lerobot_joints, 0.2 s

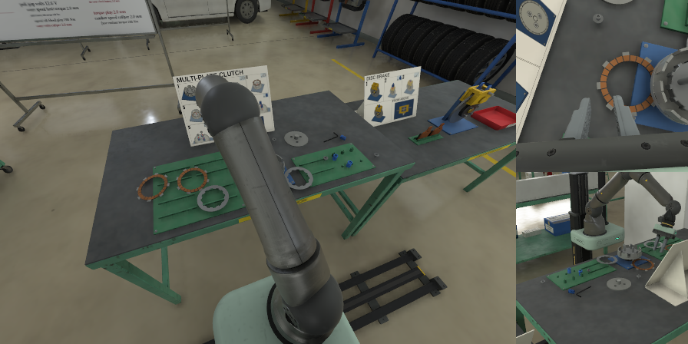R joints -16 40 -14 81 -21 61 88, 646 -28 90, 4 -46 -89, -95 -29 10, 29. Torso joints 469. Base. Camera 6 124 626, 62 -22 -75, -34 -94 0
{"j1.pos": -16.2, "j2.pos": 40.2, "j3.pos": -14.1, "j4.pos": 80.9, "j5.pos": -21.4, "j6.pos": 61.5, "j7.pos": 87.7, "grip.pos": 26, "t1.pos": 469.3, "forward.pos": 0.0, "left.pos": 0.0, "turn_left.pos": 0.0}

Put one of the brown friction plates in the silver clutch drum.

{"j1.pos": -15.7, "j2.pos": 41.5, "j3.pos": -14.1, "j4.pos": 81.5, "j5.pos": -21.5, "j6.pos": 59.0, "j7.pos": 87.6, "grip.pos": 26, "t1.pos": 469.3, "forward.pos": 0.0, "left.pos": 0.0, "turn_left.pos": 0.0}
